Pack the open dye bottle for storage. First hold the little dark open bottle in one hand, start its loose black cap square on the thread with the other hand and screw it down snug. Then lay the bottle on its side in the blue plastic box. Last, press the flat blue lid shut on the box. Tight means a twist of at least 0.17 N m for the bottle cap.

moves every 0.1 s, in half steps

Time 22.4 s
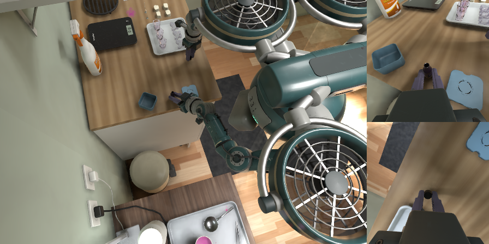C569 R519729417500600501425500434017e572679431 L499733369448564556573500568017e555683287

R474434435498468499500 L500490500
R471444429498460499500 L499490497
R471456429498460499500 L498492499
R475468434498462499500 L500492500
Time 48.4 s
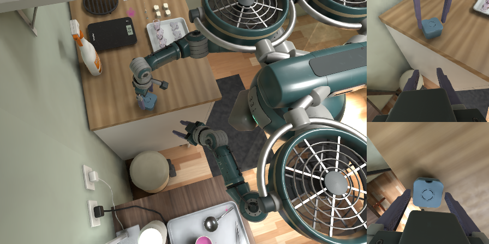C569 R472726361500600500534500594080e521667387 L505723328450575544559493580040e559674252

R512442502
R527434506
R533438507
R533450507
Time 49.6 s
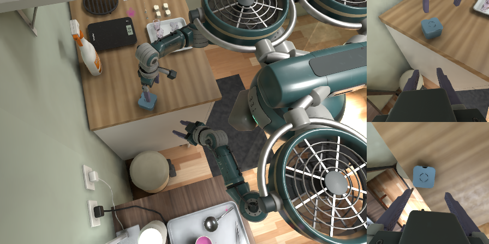C569 R479710362500600500534500594080e522664395 L505723328450575544559493580040e559674252

hold
hold
hold
hold
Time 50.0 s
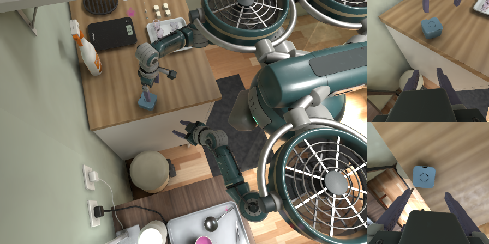C569 R479710362500600500534500594080e522664395 L505723328450575544559493580040e559674252

done
